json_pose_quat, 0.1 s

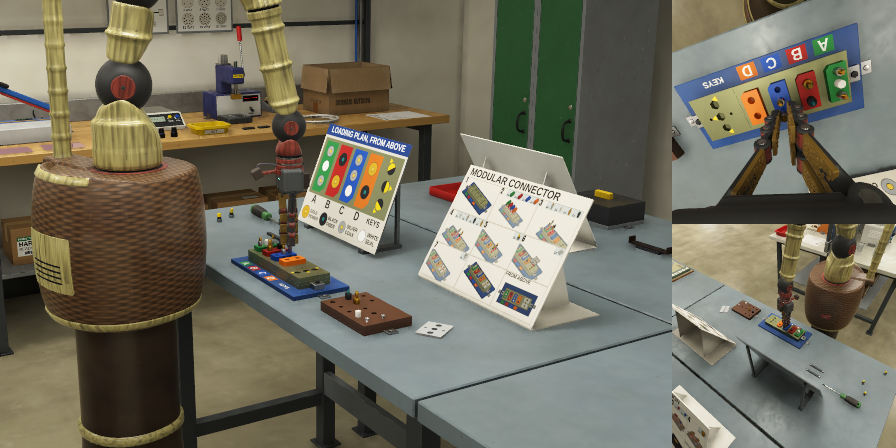R 342 -220 91, 0 0 -100, 50 87 0, 9. Base. Camera -1179 -1857 725, 69 67 -26, 70 -72 0
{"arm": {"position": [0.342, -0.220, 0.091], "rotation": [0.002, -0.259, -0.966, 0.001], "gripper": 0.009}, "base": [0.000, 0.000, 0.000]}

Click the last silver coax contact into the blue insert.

{"arm": {"position": [0.342, -0.220, 0.085], "gripper": 0.000}}
